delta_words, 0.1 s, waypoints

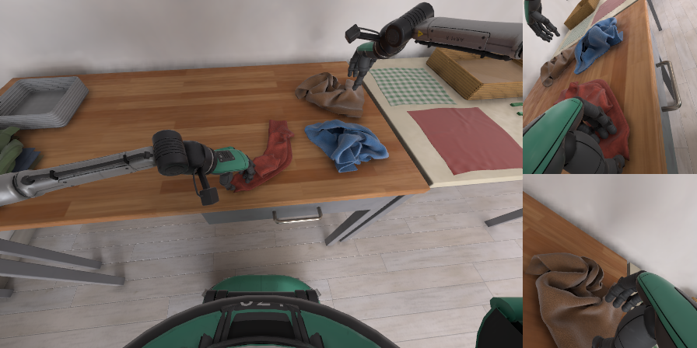R 298 348 593, 1 100 8, 7 -9 99, 50, tips 15 15 125, 21 79 125, 4 79 125, -13 80 122, -28 82 110. L -60 451 267, 3 100 3, -82 4 -56, 31, tips 15 -24 124, 21 -69 125, 4 -70 125, -13 -68 122, -28 -69 109. Base. Head 0 49. Camera 1267, 0 84 55, 100 0 0

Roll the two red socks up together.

R right 0 tipaway 0 open 1t500500500i500500500m500500500r500500500l500500500 L right 2 down 2 away 2 tipaway 1 tipright 1 close 18t501486497i500507498m500503499r500503500l500503500 B500500500 E499499
